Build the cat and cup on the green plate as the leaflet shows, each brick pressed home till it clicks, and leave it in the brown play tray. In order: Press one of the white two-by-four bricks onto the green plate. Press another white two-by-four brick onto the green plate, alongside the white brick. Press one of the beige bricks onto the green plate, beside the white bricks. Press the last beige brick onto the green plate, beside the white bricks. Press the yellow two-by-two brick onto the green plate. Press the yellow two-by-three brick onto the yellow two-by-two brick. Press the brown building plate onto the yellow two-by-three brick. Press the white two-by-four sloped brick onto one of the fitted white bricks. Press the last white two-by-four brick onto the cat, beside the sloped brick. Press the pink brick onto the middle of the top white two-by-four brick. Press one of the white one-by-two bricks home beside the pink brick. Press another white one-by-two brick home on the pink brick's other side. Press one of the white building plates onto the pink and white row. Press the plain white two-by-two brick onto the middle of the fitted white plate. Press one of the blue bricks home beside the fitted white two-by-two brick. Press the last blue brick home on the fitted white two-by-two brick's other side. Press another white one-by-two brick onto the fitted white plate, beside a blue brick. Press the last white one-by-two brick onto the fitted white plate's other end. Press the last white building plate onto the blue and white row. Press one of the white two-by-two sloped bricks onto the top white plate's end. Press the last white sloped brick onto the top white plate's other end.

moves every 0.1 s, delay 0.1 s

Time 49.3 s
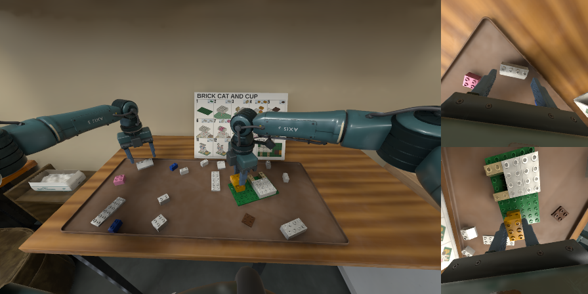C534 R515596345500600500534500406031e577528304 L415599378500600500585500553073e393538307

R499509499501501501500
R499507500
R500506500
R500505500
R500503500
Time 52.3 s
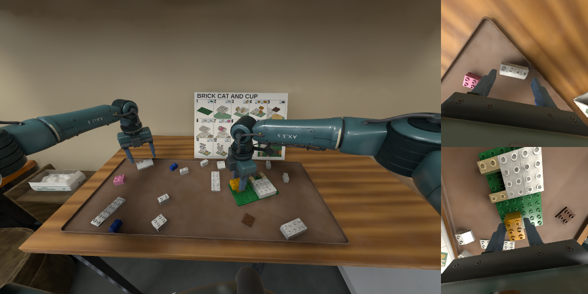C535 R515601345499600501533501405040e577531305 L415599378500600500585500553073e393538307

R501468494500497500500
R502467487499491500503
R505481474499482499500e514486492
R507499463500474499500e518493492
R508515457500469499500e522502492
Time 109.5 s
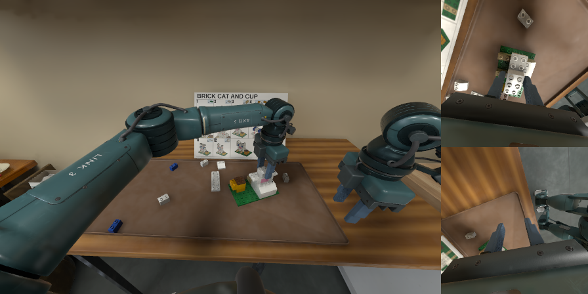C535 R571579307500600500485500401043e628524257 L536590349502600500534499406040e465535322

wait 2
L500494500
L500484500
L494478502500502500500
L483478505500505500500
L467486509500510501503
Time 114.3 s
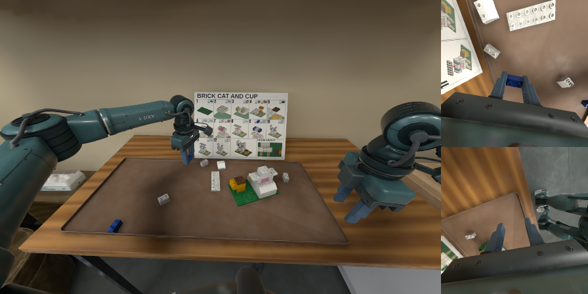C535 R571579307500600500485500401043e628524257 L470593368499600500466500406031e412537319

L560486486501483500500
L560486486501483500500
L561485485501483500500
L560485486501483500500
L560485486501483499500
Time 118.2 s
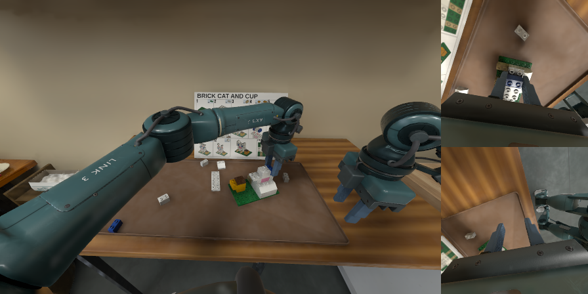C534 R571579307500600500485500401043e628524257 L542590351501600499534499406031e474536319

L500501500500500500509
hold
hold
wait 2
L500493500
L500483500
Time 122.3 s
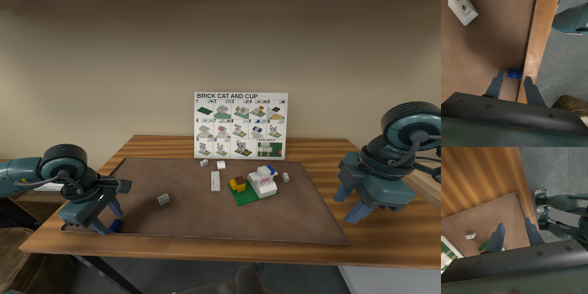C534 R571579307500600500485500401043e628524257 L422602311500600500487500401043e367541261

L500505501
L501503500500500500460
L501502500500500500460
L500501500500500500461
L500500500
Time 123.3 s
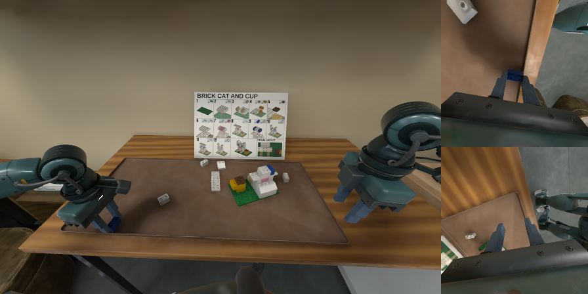C534 R571579307500600500485500401043e628524257 L422600311500600500487500401030e367541260

Re500500500 L544483515500494501500e517493556
L555488518500493500500
L559490520500493500500
L560492520500492500500
L561491520501492500500
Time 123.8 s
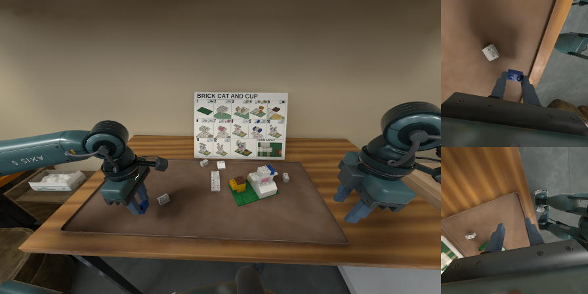C534 R571579307500600500485500401043e628524257 L446591319500600500498500400030e378538290

L561491519501492500500e553489550
L561491519501492500500
L562490520501492500500
L562490521501492499500
L561491521501493499500
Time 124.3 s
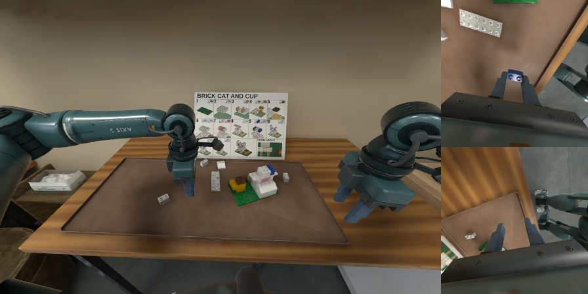C534 R571579307500600500485500401043e628524257 L480586330499600500513500401030e407533316

L562491520501493499500
L563490520501492500500
L563490521501492500500e565491506
L559491520501493499500
L547493516501494499500
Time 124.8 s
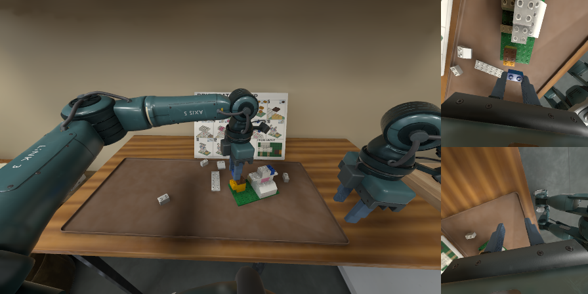C535 R571579307500600500485500401043e628524257 L513581341499600499527500404030e441529325

L531496511501496499500
L517500508501498499500
L509502505
hold
L500501501
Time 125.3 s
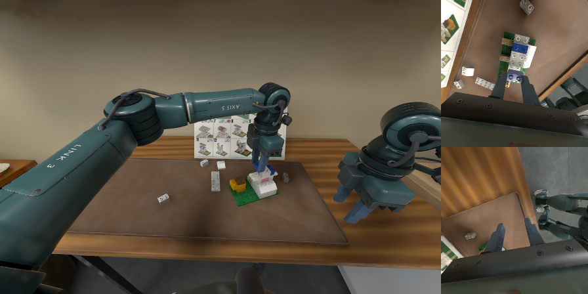C534 R571579307500600500485500401043e628524257 L529580346500600500534500406030e458529323

hold
hold
hold
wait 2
L500503501500499499500
L500507501499499498500
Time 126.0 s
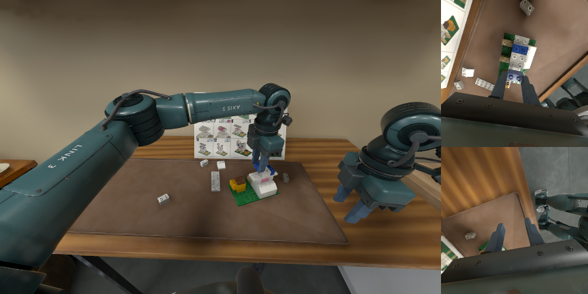C534 R571579307500600500485500401043e628524257 L529580347500600500534500406030e458529323

L501512501
L502515501
L502513500
L501507500
L501503500
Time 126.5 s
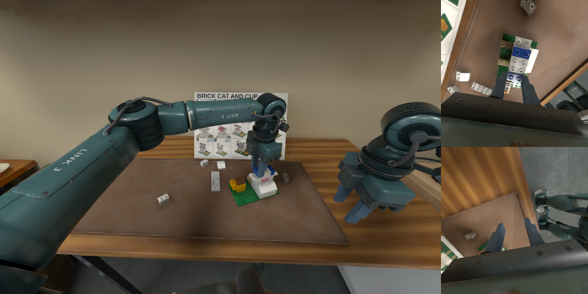C535 R571579307500600500485500401043e628524257 L529586347501600499534499406030e458532324

hold
hold
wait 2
L500504500
L500508500
hold
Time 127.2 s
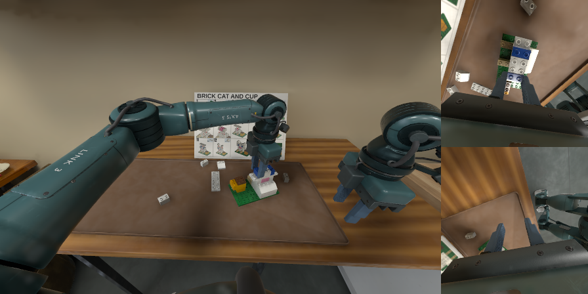C534 R571579307500600500485500401043e628524257 L530587347501600499534499406030e458533324

hold
L500503500
L500502500
L500501500
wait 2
L500501500500500500510
L500501500500500500509
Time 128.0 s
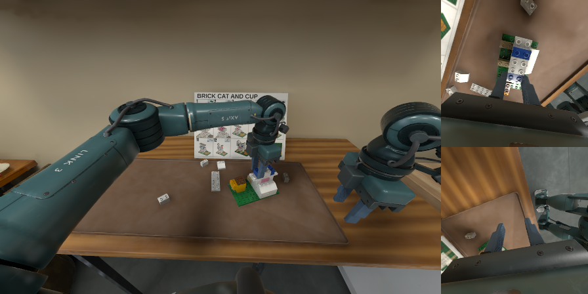C534 R571579307500600500485500401043e628524257 L530587347502600499534499406031e458533324

hold
hold
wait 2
R499501507 L500495500
R497502519 L500485500
R495508533 L494481505500504500500
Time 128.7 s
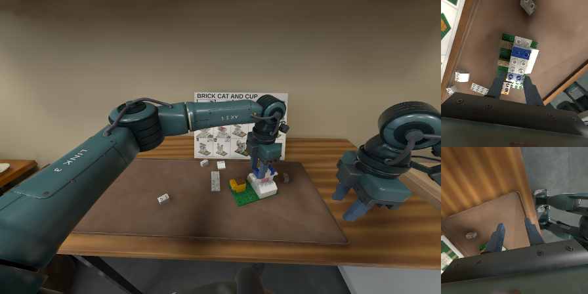C534 R571580309500600500485500401043e628524258 L529586347502600499534499406039e458533324

R493517547 L484483512500511500500
R491523556 L472494520499519501503
R490525559 L462507526499525501500
R491525559e469507542 L457516530500528500500
R491525558 L456519530500530500500
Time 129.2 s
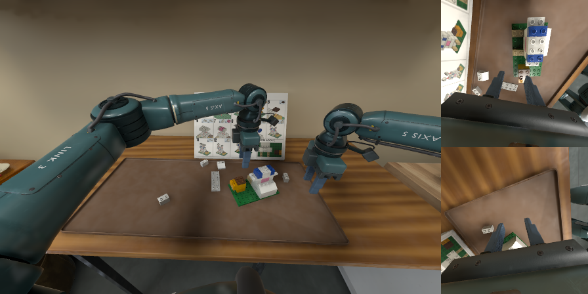C535 R567590336500600499485499401043e617526277 L516583356501600499504499400042e450531325

R492522551 L457519530500530500500
R494516538 L458519530500529500500
R496510525 L457519531500530501500
R497507514 L457519530500530501500
R499504508 L463516526500526500500
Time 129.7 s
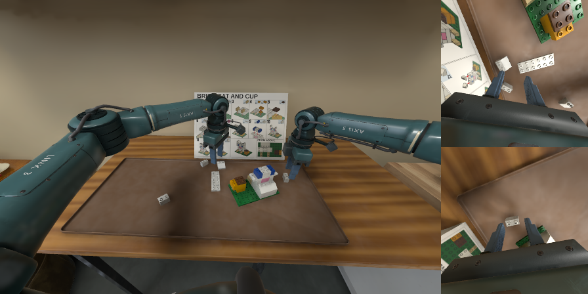C535 R563599357500600500485500401043e602531292 L492594372500600499451499413042e436537325

R500502503500500500500 L472512520500519500500
L482507513501513500500
L490504508501508500500
L495502504500504500500
L498501501
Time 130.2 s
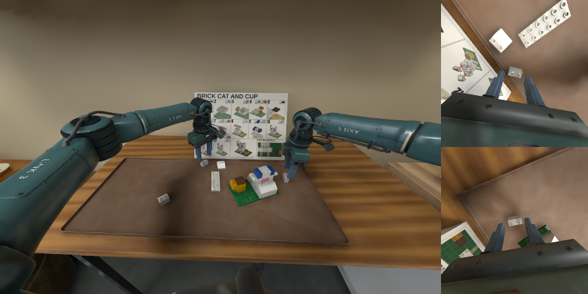C534 R563600358500600500485500401043e601532294 L480599380500600500429500430042e431540324

hold
hold
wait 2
R500507499
R501514499
R501518499
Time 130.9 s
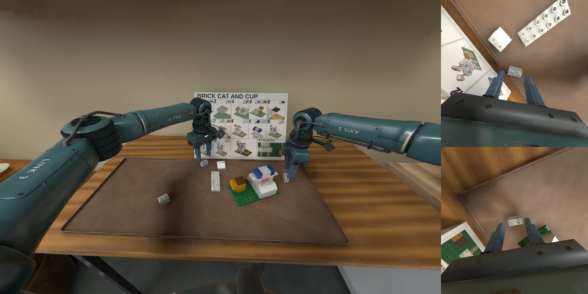C534 R563601358500600500485500401043e601532294 L480599380500600500429500430042e431541324

R501516500
R500511500
R499505500500500500460
R499502500500500500460
R500501500500500500462
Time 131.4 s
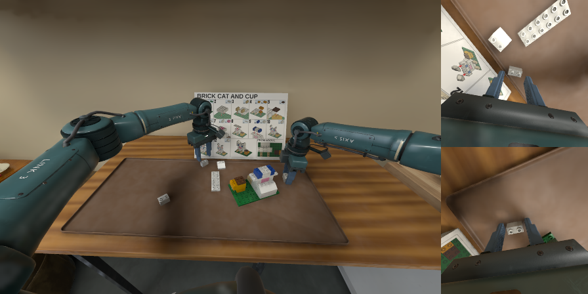C535 R563607357500600500485500401038e601536294 L480599380500600500429500430042e431541324

hold
R500499500
R500490500
R499478500500499500500
R491467497500493500500 L500500500
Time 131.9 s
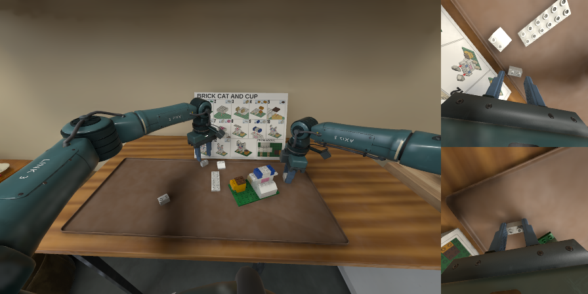C535 R563606357500600500485500401031e601535294 L480599380500600500429500430042e431541324

R481461494500485500500
R472456491500477500500e491476502
R467456490499472500500
R471468491499476499500
R480486494500483500500
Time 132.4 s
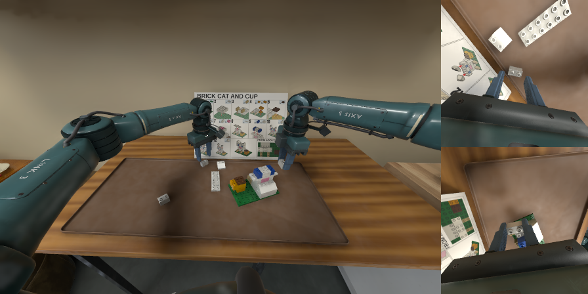C534 R552585354500600500517500401031e598524294 L480599380500600500429500430042e431541324

R488499496500490500500
R494504498500495500500
hold
hold
R500500500
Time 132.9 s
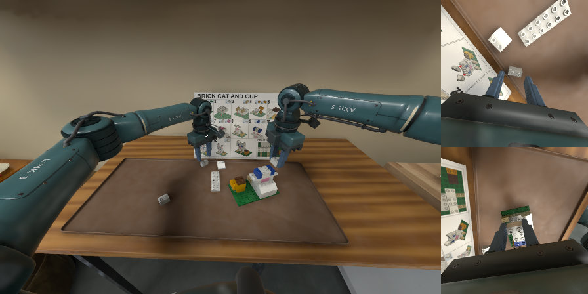C534 R546582352500600500534500406031e595523295 L480599380500600500429500430042e431541324

hold
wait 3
R501504500500500501500 L499507500500501500500
R502509499500501501500 L498514501
R501515499 L498515501500501500500
R499516499 L499510501
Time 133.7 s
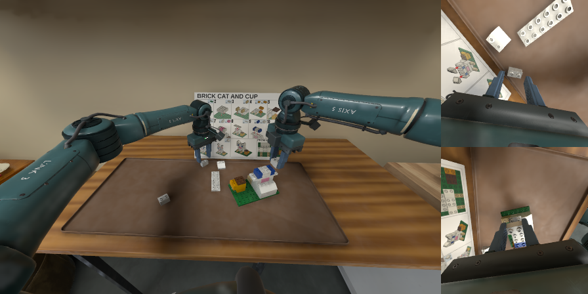C534 R546584352499600500534500406031e596524295 L479602381500600500428500430042e431542324

R499512500 L500506500
R499508500 L500504500
hold
L500501500
hold
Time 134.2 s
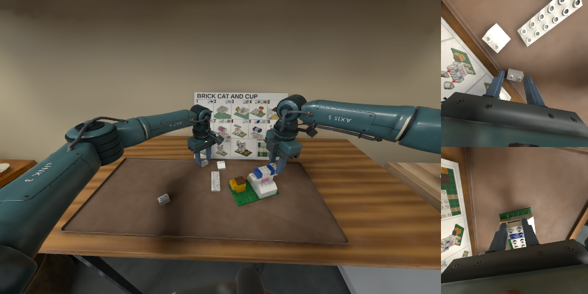C534 R546589352500600500533500406031e596527296 L479605381500600500428500431042e431544324

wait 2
R500502499 L500500500500500500460
R500501498500501500500 L500500500500500500460
L500500500500500500463
R500502499
R500505500
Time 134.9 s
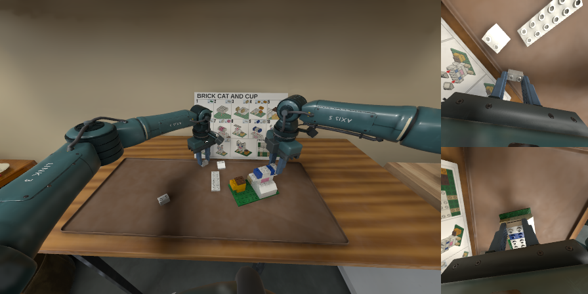C534 R546589351500600500533500405031e597526296 L479605381500600500428500431030e430544324

R500507501
R500507501
hold
R500503501
R500501501
hold
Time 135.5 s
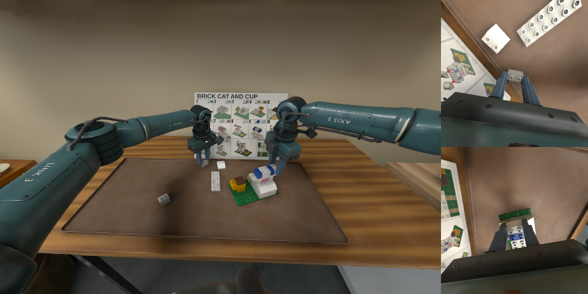C534 R546590352500600500533500405031e596527296 L479605381500600500428500431030e431544325

hold
R500501501500500500510
R500501501500500500509
hold
hold
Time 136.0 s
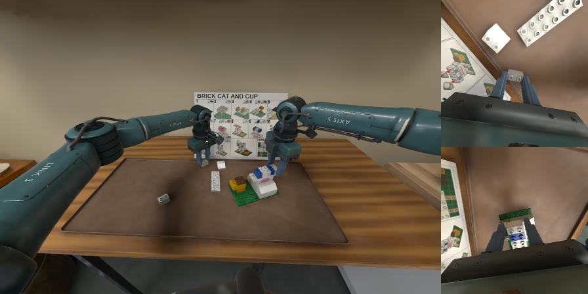C535 R546590351500600500533500405040e596527296 L479605381500600500428500431030e431544324

R500499500
hold
R500497500 L500498500
R500489500 L500490500
R501479499500499500500 L501481499500499500500
R503471498500495500500 L508475493500494500500
